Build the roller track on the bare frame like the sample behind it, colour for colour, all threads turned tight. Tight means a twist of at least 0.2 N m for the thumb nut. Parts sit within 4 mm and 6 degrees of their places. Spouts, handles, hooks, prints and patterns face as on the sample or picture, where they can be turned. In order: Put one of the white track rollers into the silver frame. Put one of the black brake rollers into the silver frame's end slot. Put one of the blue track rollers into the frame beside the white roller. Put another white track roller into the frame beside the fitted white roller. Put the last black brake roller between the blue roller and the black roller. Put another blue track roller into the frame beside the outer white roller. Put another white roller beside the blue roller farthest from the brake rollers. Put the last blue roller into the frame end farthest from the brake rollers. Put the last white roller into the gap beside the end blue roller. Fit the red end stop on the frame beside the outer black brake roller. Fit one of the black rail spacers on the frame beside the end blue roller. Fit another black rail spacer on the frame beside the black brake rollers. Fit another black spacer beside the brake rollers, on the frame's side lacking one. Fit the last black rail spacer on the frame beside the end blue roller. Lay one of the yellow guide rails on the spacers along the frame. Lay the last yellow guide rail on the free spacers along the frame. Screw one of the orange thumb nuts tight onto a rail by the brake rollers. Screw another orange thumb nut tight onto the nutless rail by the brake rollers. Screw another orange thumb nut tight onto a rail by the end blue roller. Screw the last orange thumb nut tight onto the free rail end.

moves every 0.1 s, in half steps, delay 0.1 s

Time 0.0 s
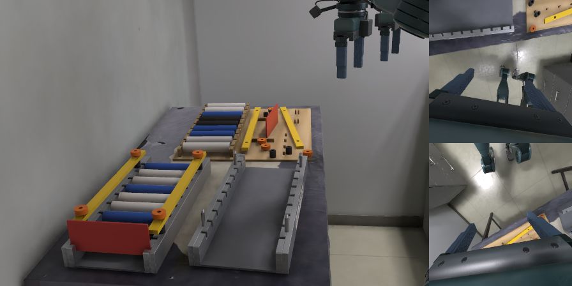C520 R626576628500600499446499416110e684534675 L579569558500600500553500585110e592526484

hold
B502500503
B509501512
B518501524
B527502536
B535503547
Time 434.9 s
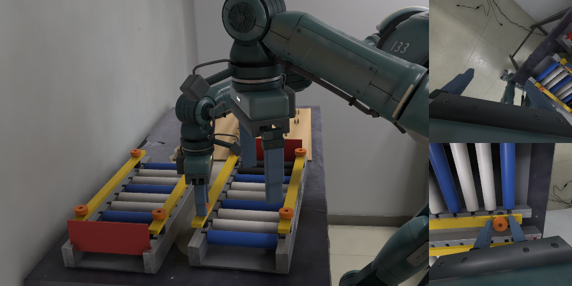C520 R488622493501600499521499402035e542564544 L511569409500600500481500598110e572548379

R500500500500410500500
R500500500500444500500
R500500500500484500486
R500500500500534500500
R500500500500572500500
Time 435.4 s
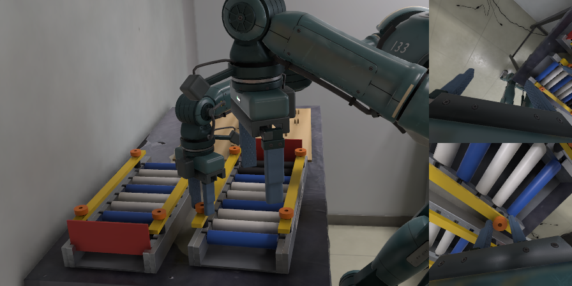C520 R488622493501600499557499418028e542563544 L511569409500600500481500598110e572548379

R501500497500596500500
R501500497500608500500
R500500500500612500500e500510496
R500500500500612500490
R500500500500612500500
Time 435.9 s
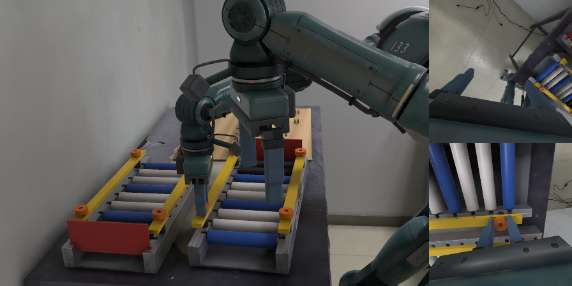C520 R488622493501600499471499404027e543565544 L511569409500600500481500598110e572547379

R500500500500614500500
R500500500500614500500
R500500500500614500500
R502500499500614500500
R502500499500614500500
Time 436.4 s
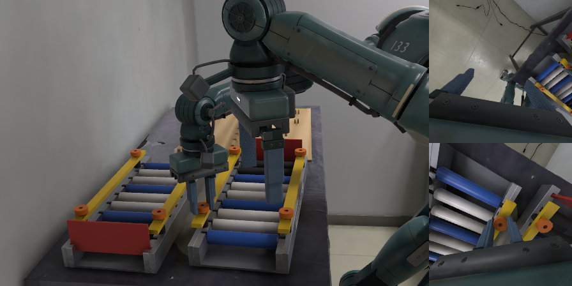C520 R488622493501600499403500475027e543565544 L511569409500600500481500598110e572547379

R503500501500612500500
R503500501500612500500
R503500501500614500500
R503500501500614500500
R503500501499612498500
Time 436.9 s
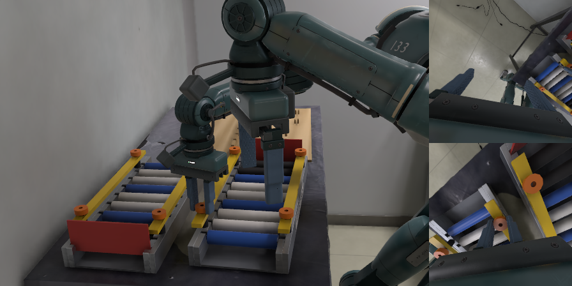C520 R488622493500600499428501569027e543565544 L511569409500600500481500598110e572547379

R502500499499612498500
R502500499499614498500
R504500498500614500500
R504500498500614500500
R504500498499612498500
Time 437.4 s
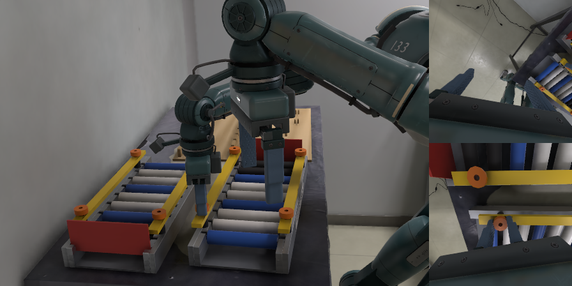C520 R488622493500600499521501598027e543566544 L511569409500600500481500598110e572547379

R504500498499612498500
R504500498499612498500
R504500498500614500500e502510499
R504500498500614500500
R504500498500612500500
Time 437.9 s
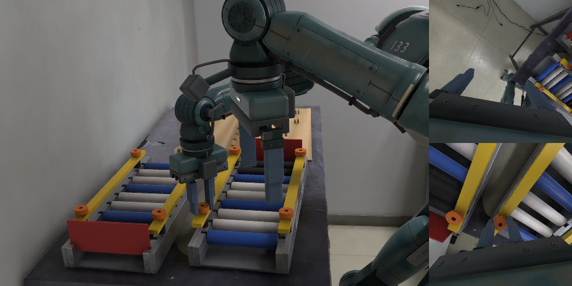C520 R488623493501600499597499523026e543567544 L511569409500600500481500598110e572547379

R504500498500610500500
R501500497500604500500
R501500497500590500500
R501498497500556500500
hold
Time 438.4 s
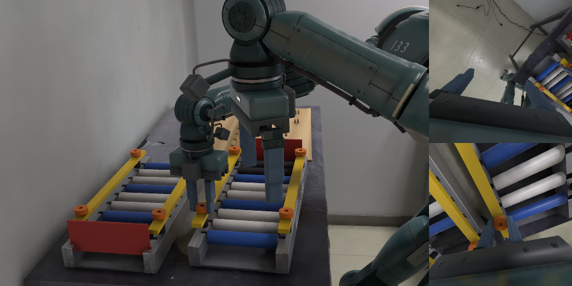C520 R488623493501600499585499447026e543568543 L511569409500600500481500598110e572547379

hold
hold
R502498499500464500510
R502498499500430500509
R502500499500406500500
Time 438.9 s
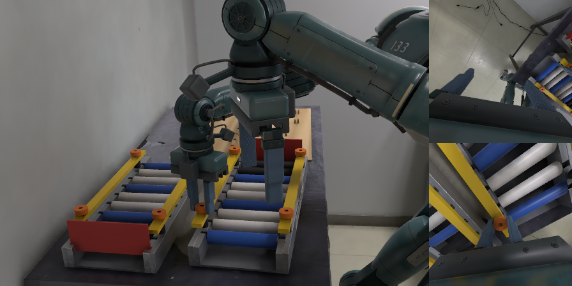C520 R488622493501600499593499464035e543567543 L511569409500600500481500598110e572547379

R500500500498398501500
R498500501498394501500
R498500501500392500500
R500500500500392500500
R499500498500392500500
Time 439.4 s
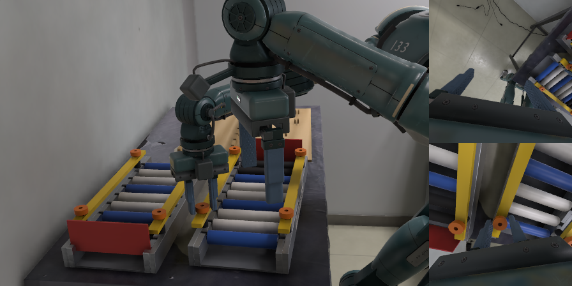C520 R488623493501600499588499547035e543567544 L511569409500600500481500598110e572547379

R500500500500394500500
R502500499500394500500
R500500500500394500500
R498500501500392500500
R500500500500392500500
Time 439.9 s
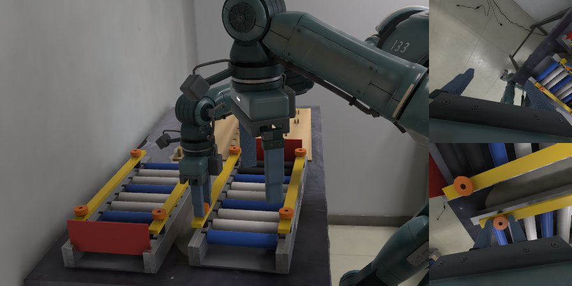C520 R488622493501600499512501599035e543566543 L511569409500600500481500598110e572547379

R500500500498394501500
R500500500498394501500
R500500500500394500500
R500500500500392500500
R500500500500392500500
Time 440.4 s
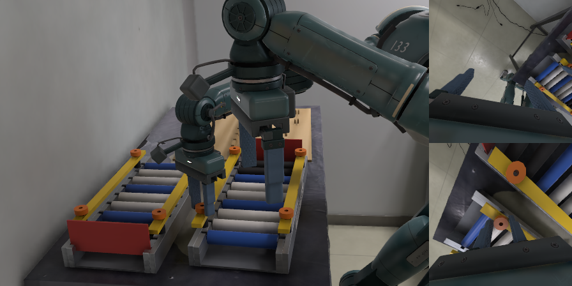C520 R488623493501600499426501567035e543565544 L511569409500600500481500598110e572547379

R498500501500394500500
R500500500500396500500
R502500499500402500500
R500500500500414500500
R500500500500448500500
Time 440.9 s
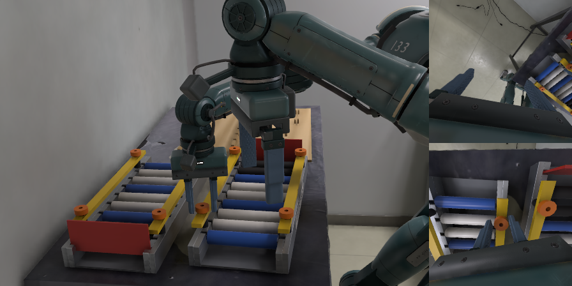C520 R488622492501600499402501481035e542564544 L511569409500600500481500598110e572547379

R500500500500486500486
R500500500500530500500
R500500500500566500500e502510499
R503500501500588500500
R503500501499600498500
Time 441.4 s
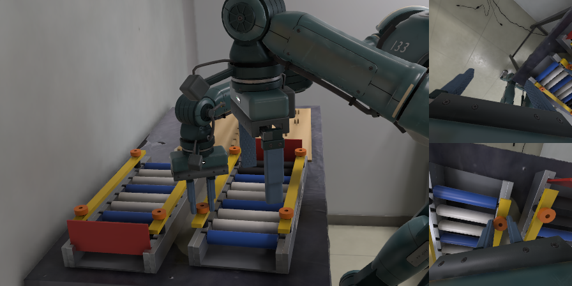C520 R488623493500600499400500496027e543565544 L511569409500600500481500598110e572547379

R503500501499604498492
R503500501500604500500
R503500501500598500500
R503500501499590498500
R503500501499580498500
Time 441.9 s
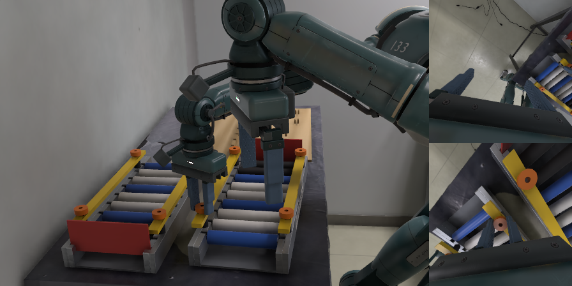C520 R488623493501600499434501576026e543566544 L511569409500600500481500598110e572547379

R504500500500572500500
R504500500500570500500
R504500500499570498500
R504500498499570498500
R504500498499568498500
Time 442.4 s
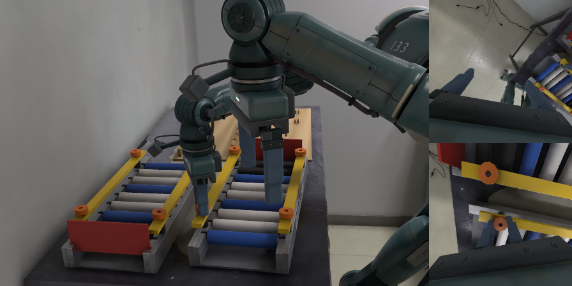C520 R488623493501600499492501600026e543566544 L511569409500600500481500598110e572547379

R500500500500484500500
hold
hold
hold
hold
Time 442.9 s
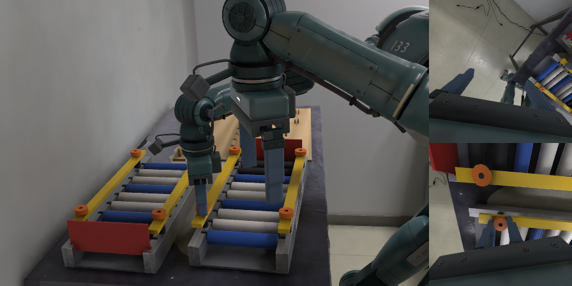C520 R488623493501600499492501600026e543566543 L511569409500600500481500598110e572547379

R500500500500510500500
R500500500500520500500
R500500500500518500500
hold
hold
R500500500500504500511
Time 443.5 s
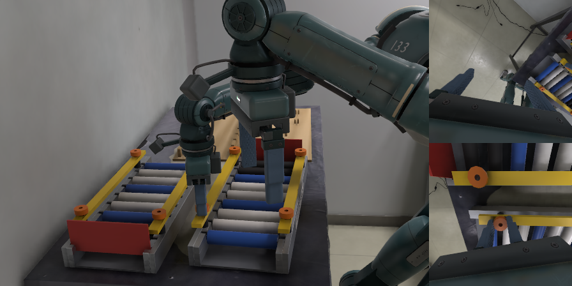C520 R488623493501600499500501600026e543566544 L511569409500600500481500598110e572547379

hold
hold
hold
R500498500
R500488500
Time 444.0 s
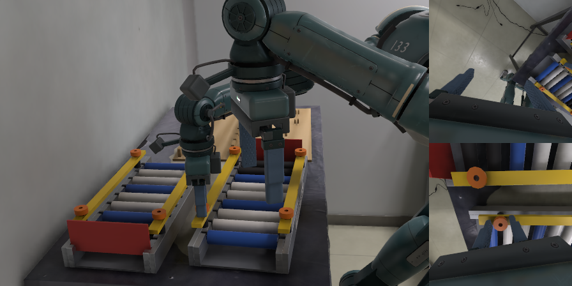C520 R488623493501600499502501600037e543566544 L511569409500600500481500598110e572547379

R500472500
R500446500
R500424500
R500414500
R500416500
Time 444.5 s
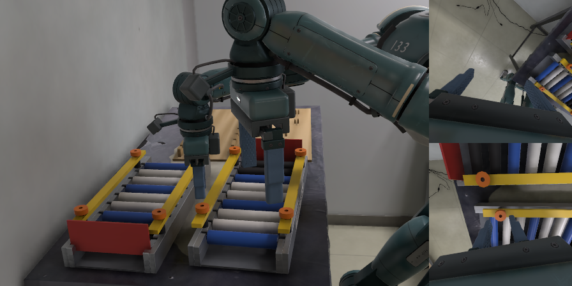C520 R487608493500600499502501600037e542558544 L511569409500600500481500598110e572547379

R502436499
R502460499
R500482500
hold
hold
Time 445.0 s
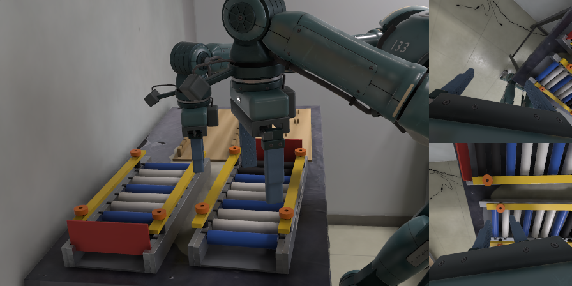C520 R488598493501600499501501600037e542553543 L511569409500600500481500598110e572547379

hold
hold
hold
hold
hold
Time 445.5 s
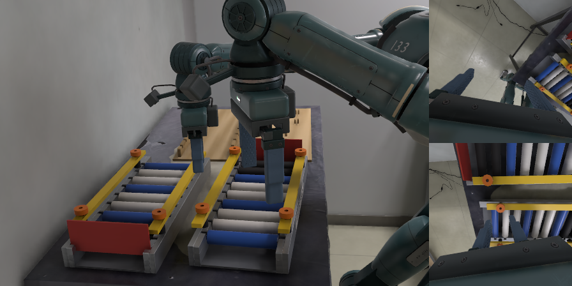C520 R488598493501600499501501600037e542553543 L511569409500600500481500598110e572547379

hold
hold
hold
hold
hold
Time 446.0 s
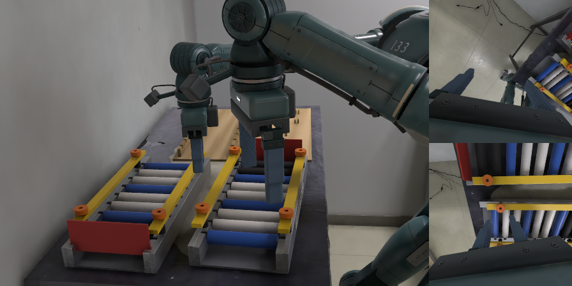C520 R488598493501600499501501600037e542553543 L511569409500600500481500598110e572547379

done
